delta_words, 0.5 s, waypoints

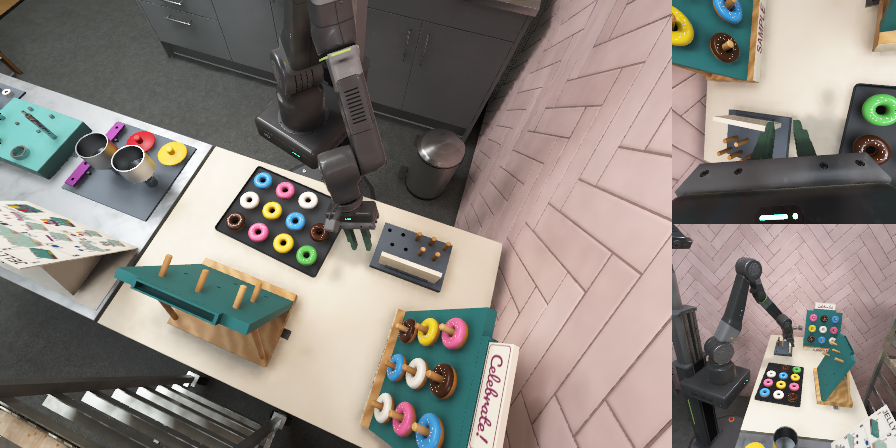R 54 752 285, 26 88 -41, -92 35 18, 26. Base. Camera 888, -1 91 41, 100 1 0

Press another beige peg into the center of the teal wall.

R right 160 down 26 away 57 tipaway 25 cw 6 tipleft 13 B500500500
